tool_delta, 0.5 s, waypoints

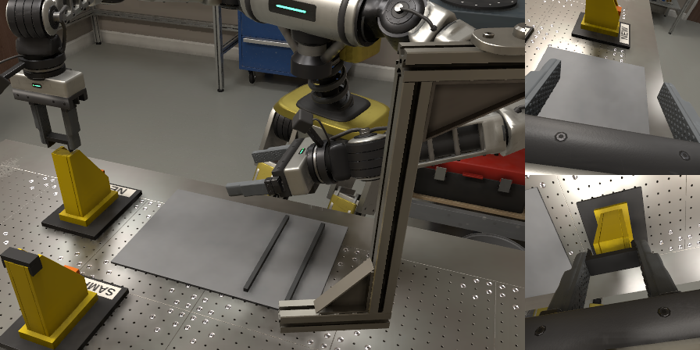R -348 438 810, -1 100 0, -94 -1 35, 47. L -25 474 757, -88 34 34, 36 0 93, 100. Base. Camera 1422, 0 53 84, 100 0 0

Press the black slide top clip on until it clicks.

R500500518500500501490 L500500500500500500500
